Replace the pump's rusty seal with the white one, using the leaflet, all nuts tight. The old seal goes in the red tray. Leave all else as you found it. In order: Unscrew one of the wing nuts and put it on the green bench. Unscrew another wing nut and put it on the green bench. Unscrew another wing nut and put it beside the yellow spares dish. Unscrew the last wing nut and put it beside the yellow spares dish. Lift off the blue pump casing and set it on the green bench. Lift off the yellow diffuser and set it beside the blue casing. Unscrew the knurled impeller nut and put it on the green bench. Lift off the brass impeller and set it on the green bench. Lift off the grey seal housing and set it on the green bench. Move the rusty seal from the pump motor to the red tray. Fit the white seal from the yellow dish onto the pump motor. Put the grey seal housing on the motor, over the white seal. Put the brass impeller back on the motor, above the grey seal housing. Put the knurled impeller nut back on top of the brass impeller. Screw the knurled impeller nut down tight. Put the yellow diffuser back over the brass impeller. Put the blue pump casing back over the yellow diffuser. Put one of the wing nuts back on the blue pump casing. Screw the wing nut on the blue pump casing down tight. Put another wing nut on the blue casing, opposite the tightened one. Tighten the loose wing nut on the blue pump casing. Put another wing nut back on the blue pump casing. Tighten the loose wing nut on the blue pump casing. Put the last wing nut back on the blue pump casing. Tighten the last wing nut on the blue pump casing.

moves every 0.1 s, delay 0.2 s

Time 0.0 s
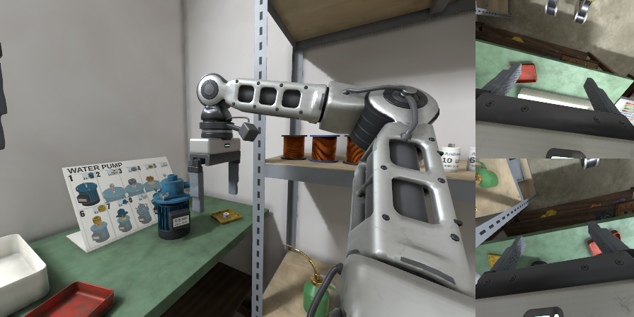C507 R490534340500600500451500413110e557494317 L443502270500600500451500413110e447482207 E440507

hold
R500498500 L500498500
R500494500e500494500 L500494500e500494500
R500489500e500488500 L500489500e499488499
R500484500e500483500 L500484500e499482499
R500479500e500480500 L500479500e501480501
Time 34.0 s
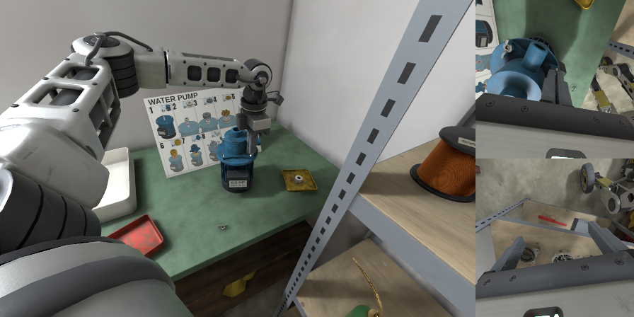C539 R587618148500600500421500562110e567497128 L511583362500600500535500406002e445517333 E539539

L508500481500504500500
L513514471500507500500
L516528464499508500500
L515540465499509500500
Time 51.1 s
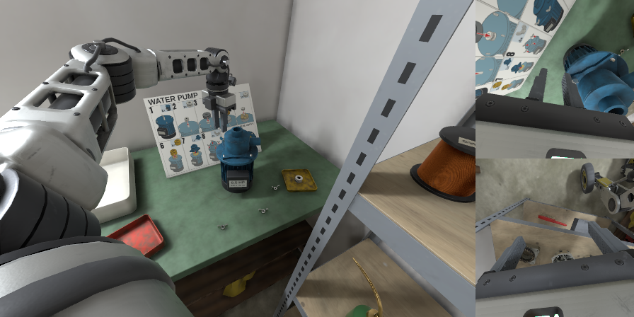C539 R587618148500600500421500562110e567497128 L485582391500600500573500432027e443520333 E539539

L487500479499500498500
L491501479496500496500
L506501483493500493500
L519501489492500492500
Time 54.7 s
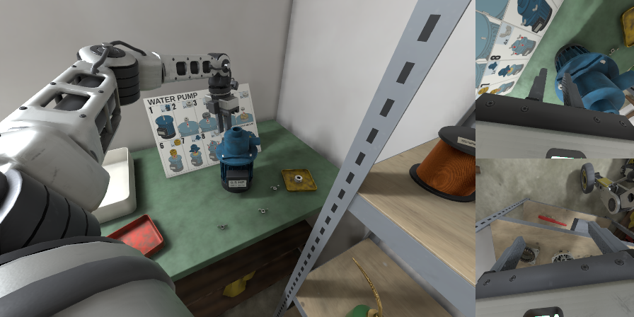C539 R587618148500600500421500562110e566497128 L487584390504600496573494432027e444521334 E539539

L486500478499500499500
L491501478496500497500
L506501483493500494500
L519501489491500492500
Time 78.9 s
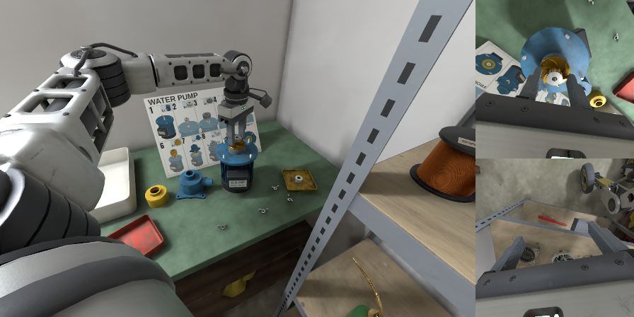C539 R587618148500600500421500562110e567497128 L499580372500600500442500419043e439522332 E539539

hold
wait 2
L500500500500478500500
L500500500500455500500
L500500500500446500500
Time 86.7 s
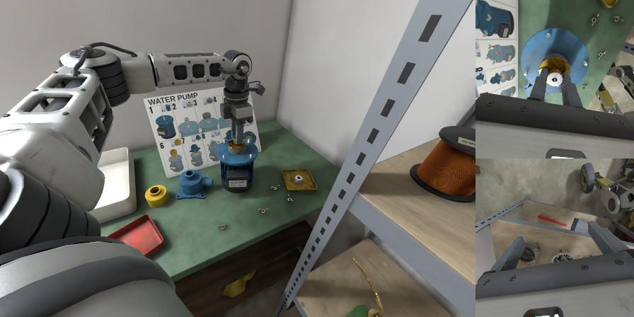C539 R587618148500600500421500562110e567497128 L499580372500600500551500414025e439522332 E539539

L499499500500440500500
L499499500499440500500
L499499500499440500500e502495500
L500499500500440500500
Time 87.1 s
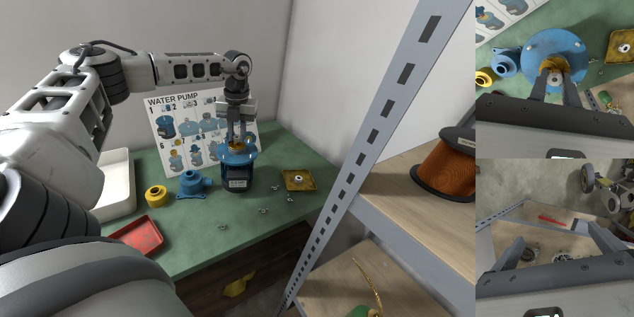C539 R587618148500600500421500562110e567497128 L499580372500600500599500486025e439521332 E539539

L500499500500440500500
L500499500500440500500
L500499500500440500500
L500499500500440500500
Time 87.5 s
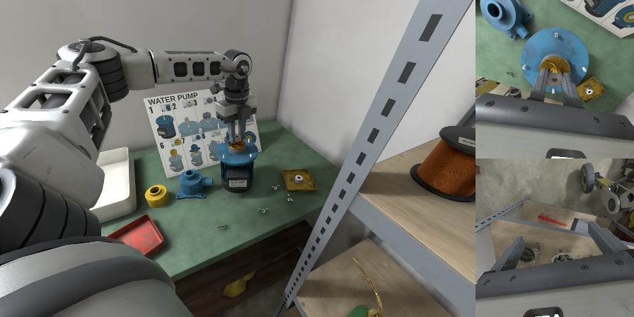C539 R587618148500600500421500562110e567497128 L500580372500600500573500569025e439519332 E539539

L500499500500440500500
L500499500500444500500e500495499
L500499500500464500500
hold
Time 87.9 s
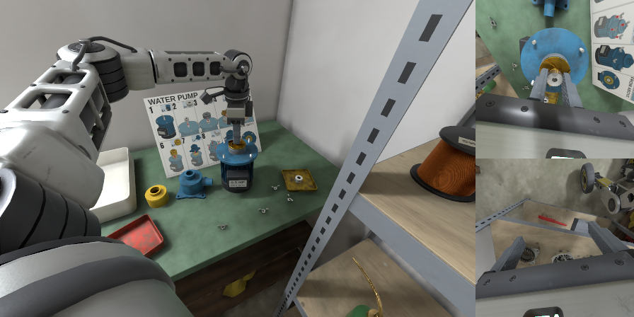C539 R587618148500600500421500562110e567497128 L499580372500600500493500600025e439519332 E539539

hold
hold
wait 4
L500498500500500500511
hold
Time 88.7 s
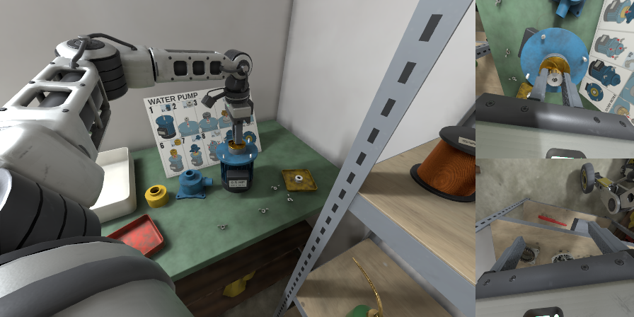C539 R587618148500600500421500562110e567497128 L499579372500600500472500596025e439518332 E539539

L500499500
hold
L500501500499513500500
L500501500500537500500
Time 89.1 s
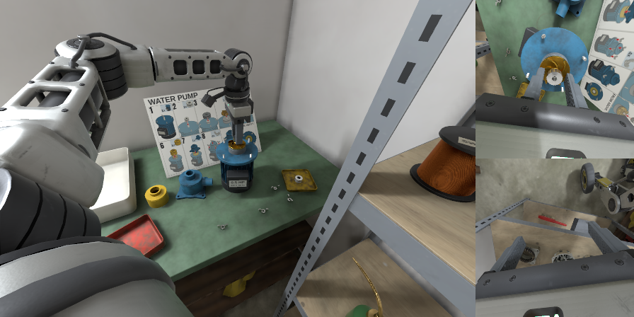C539 R587618148500600500421500562110e567497128 L500579372500600500472500596036e439518332 E539539

L500500500500554500500
L500500500500559500500
L500500500500560500500
L500500500500560500500e500500500
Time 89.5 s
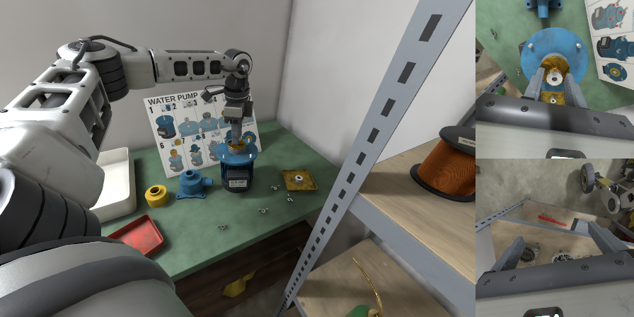C539 R587618148500600500421500562110e567497128 L500579372500600500529500596036e439519332 E539539

L500500500500560500500
L500500500500560500500
L499501500500560500500
L500500500500560500500e499498499
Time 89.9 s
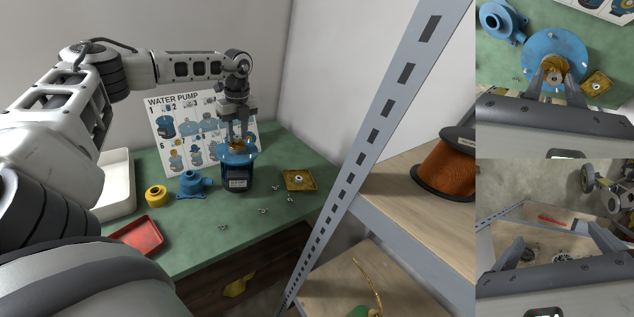C539 R587618148500600500421500562110e567497128 L500579372500600500593500537036e440520332 E539539

L500500500500560500500
L501499500500560499500
L500500500500560499500
L499500500500560500500
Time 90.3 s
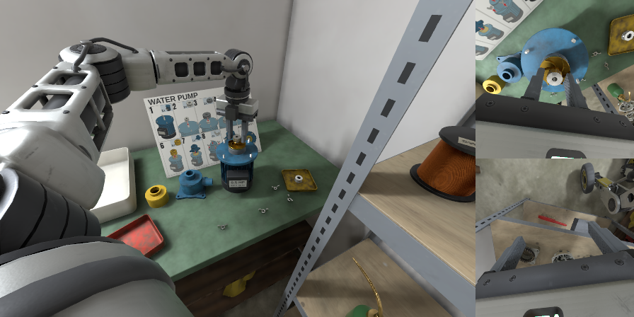C539 R587618148500600500421500562110e567497128 L500579372500600500587500450036e440520332 E539539

L500500500500560500500
L501500500500560500500
L500500500500560500500e499498499
L500500500500560500500
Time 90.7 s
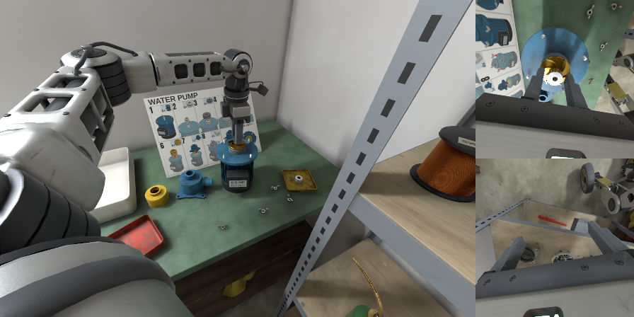C539 R587618148500600500421500562110e567497128 L499579372500600500515500401036e439521332 E539539

L500500500500560499500
L500500500500560500500
L500500500500560500500
L500500500500560500500
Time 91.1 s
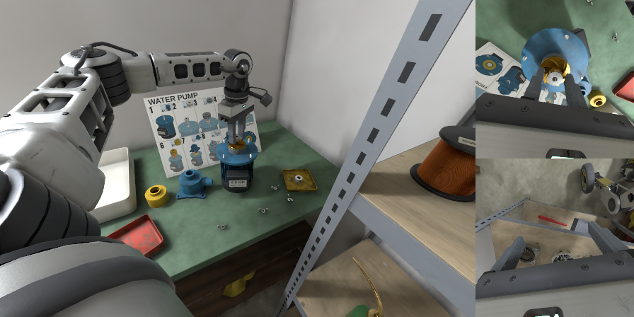C539 R587618148500600500421500562110e567496128 L499579372500600500432500426036e439522332 E539539

L500500500500560500500e500500500
L500500500500560500500
L500500500500560500500
L500500500500560500500
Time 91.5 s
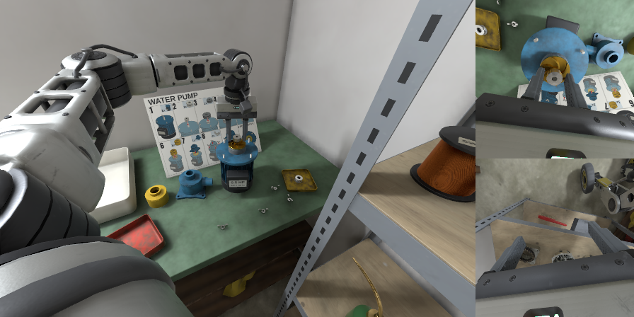C539 R587618148500600500421500562110e567497128 L500579372500600500400500507036e439523332 E539539

L500500500500547500464e501497500
L500500500500523500500
hold
hold
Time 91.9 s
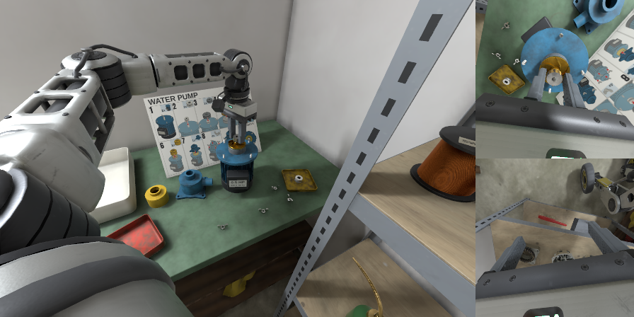C539 R587618148500600500421500562110e567496128 L500579372500600500432500573025e439522332 E539539

L500499500500486500500
L500499500500463500500
L500499500500446500500
L500499500500440500500
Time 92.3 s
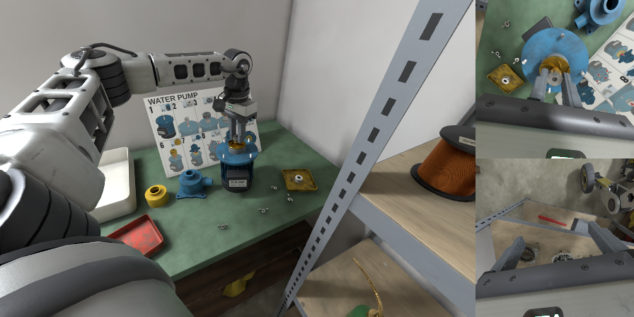C539 R587618148500600500421500562110e567496128 L500579372500600500422500563024e439522332 E539539

L500499500500440500500
L500499500500440500500
L500499500500440500500e501495500
L500499500500440500500
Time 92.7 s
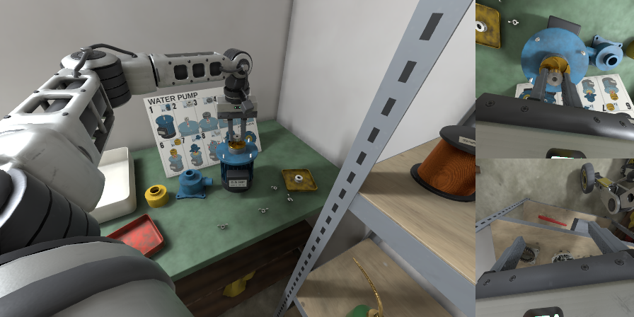C539 R587618148500600500421500562110e567496128 L500579372500600500402500480024e439522332 E539539

L500499500500440500500
L500499500500440500500
L500499500500440500500
L500499500500440500500
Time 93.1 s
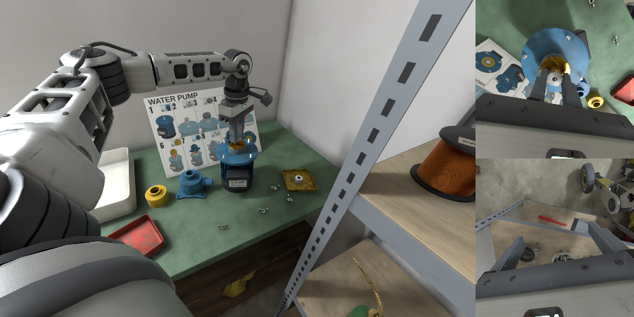C539 R587618148500600500421500562110e567497128 L500579372500600500454500411024e439521332 E539539

L500499500500440500500e501496500
L500499500500440500500
L500499500500440500500
L500499500500440500500
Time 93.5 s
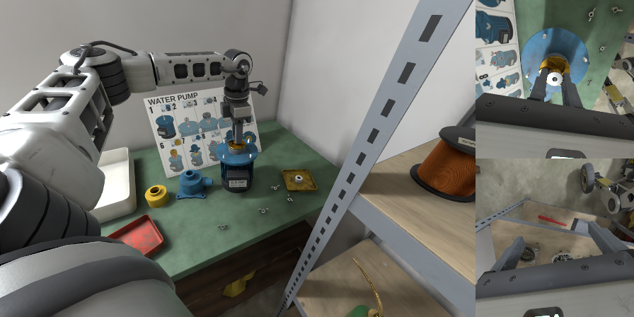C539 R587618148500600500421500562110e567497128 L499579372500600500541500409024e439521332 E539539

L500499500500440500500
L500499500500440500500e500495499
L500499500500440500500
L500499500500440500500
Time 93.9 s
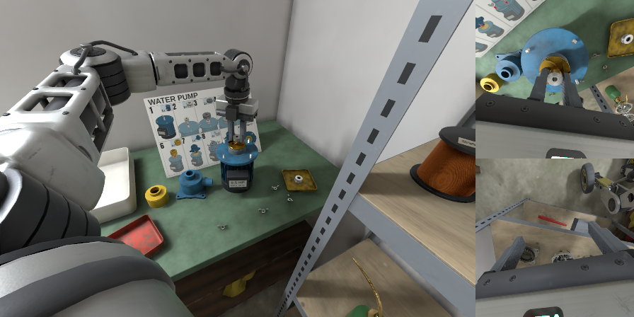C539 R587618148500600500421500562110e567497128 L500579372500600500597500475024e439521332 E539539

L500499500500439500500
L500499500500439500500
L500499500500440500500
L500499500500440500500e500495499
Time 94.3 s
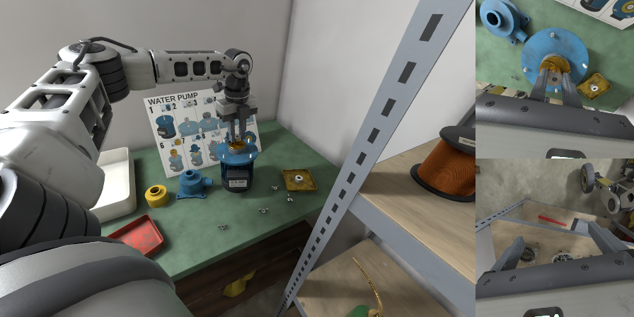C539 R587618148500600500421500562110e567497128 L500579372500600500580500560024e440520332 E539539

L500499500500440500500
L500499500500440500500
L500499500500453500500
L500499500500477500500
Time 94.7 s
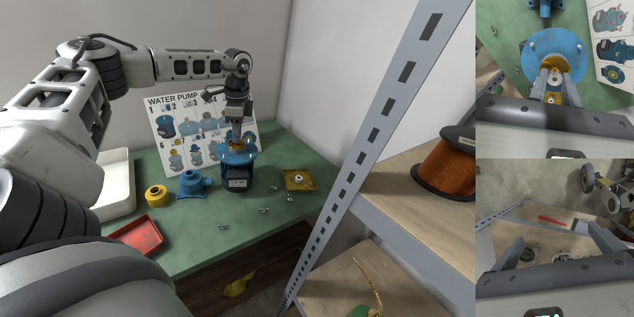C539 R587618148500600500421500562110e567496128 L499579372500600500503500600024e440518332 E539539

hold
hold
L500499500500500500511
hold
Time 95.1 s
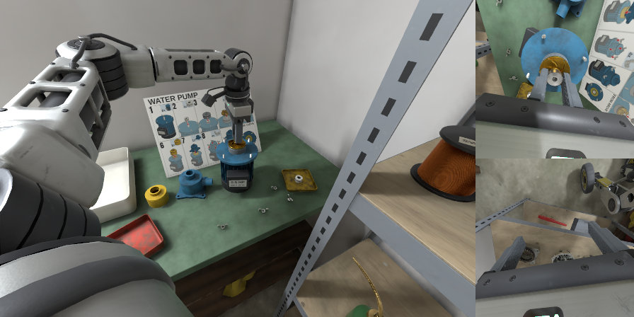C539 R587618148500600500421500562110e567496128 L500579372500600500472500596024e440518332 E539539

hold
hold
L500501500500504500500
L500501500500525500500
L500500500500548500500
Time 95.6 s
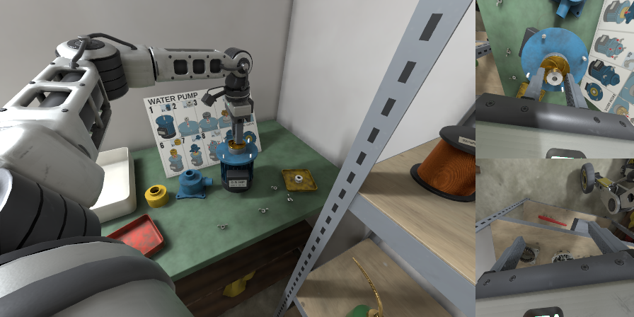C539 R587618148500600500421500562110e567496128 L500578372500600500472500596035e440518332 E539539

L499500500500558500500e499501500
L500500500500559500500
L500500500500560500500
L500500500500560500500
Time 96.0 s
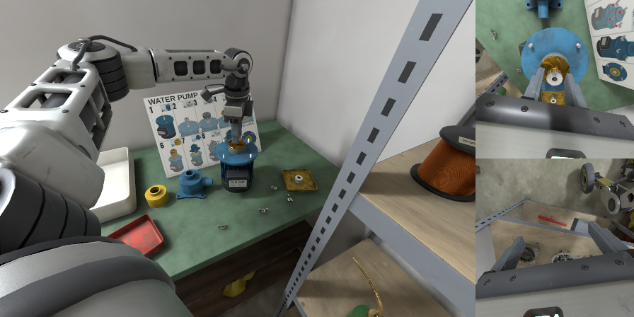C539 R587618148500600500421500562110e567497128 L499579372500600500529500596035e439519332 E539539

L500500500500560500500e499498499
L500500500500560500500
L500500500500560500500
L500500500500560500500
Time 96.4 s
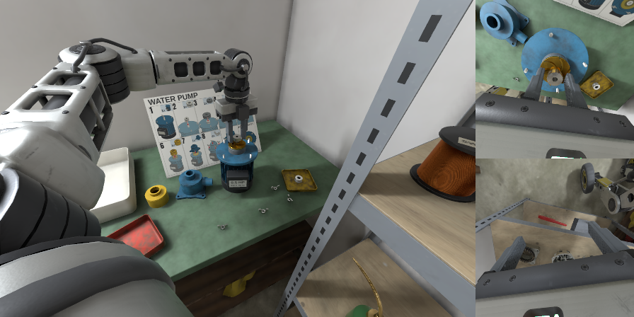C539 R587618148500600500421500562110e567497128 L499579372500600500593500537035e440520332 E539539

L500500500500560499500
L500500500500560499500
L500500500500560500500e500500500
L500500500500560500500
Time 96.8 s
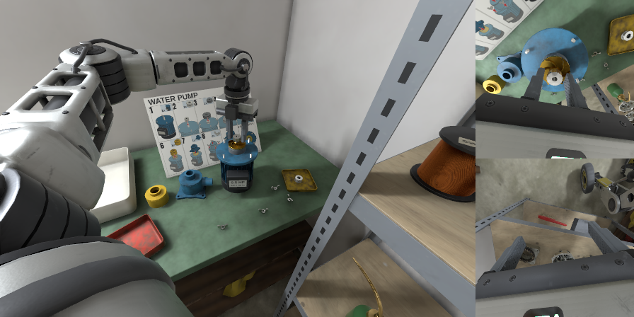C539 R587618148500600500421500562110e567497128 L500579372500600500587500450035e439521332 E539539

L501500500500560500500
L500500500500560500500
L500500500500560500500
L500500500500560500500e499498499
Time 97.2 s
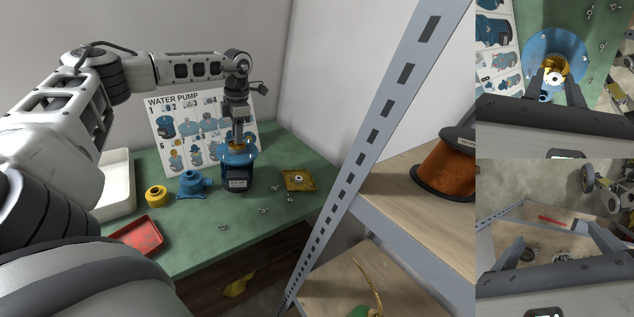C539 R587618148500600500421500562110e567497128 L499579372500600500516500401035e439521332 E539539

L500500500500560500500
L500499500500560500500
L500500500500560500500
L500500500500560500500
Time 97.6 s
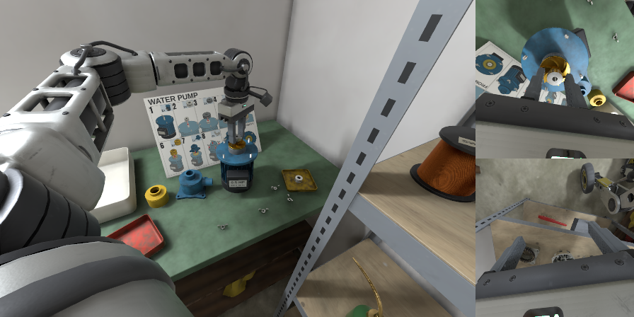C539 R587618148500600500421500562110e567497128 L500579372500600500432500426035e439521332 E539539

L500501500500560500500
L500500500500560500500e500499500
L500500500500560500500
L500500500500556500464
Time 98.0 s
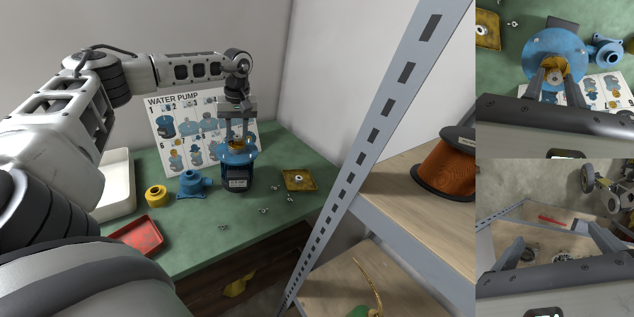C539 R587618148500600500421500562110e567497128 L500579372500600500400500507035e439523333 E539539

L500500500500535500500
L500500500500513500500
hold
L500500500500496500500
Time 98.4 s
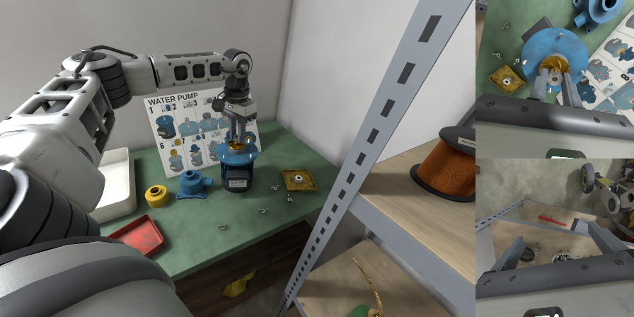C539 R587618148500600500421500562110e567497128 L500579372500600500431500573025e439523332 E539539

L500500500500475500500
L500500500500452500500
L500500500500442500500e501496500
L500500500500440500500
